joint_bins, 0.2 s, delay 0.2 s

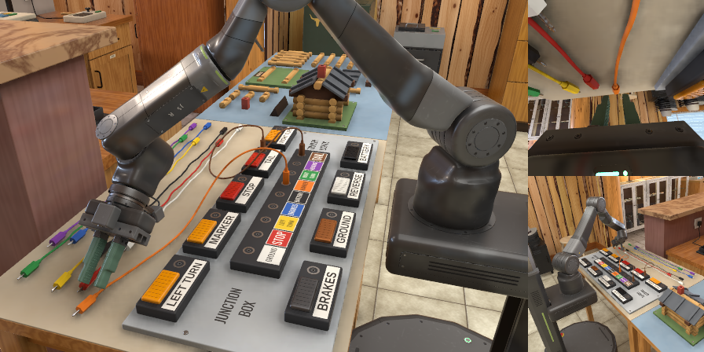R joints -25 60 65 65 47 76, 615 387 39, 7 76 -64, -100 10 0, 21. Torso joints 369. Base. Camera 181 868 532, 26 -85 -46, -95 -30 0

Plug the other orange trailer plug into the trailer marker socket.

127 131 126 130 127 126 50 128 128 128 128
